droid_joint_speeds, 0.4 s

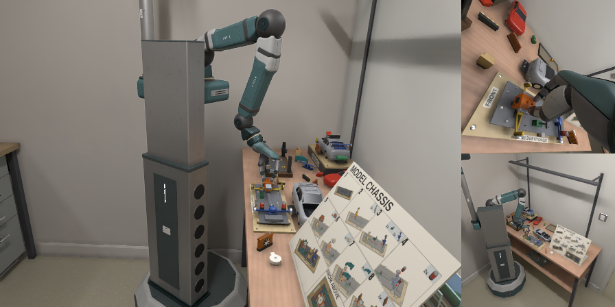R joints 93 67 135 -63 -22, 45 -355 74, -23 -10 -97, 25 -97 3, 4, tips 15 33 124, 15 61 125, 7 44 74. Torso joints 835. Base. Camera -941 -879 539, 77 55 -32, 59 -81 3

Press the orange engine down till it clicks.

[0.00, -0.02, 0.01, 0.00, 0.00, 1.00, 0.001, 0.021, -0.007, 0.004, -0.022, -0.006, 0.002, 0.001, -0.015, -0.001, 0.000, 0.000, 0.000]
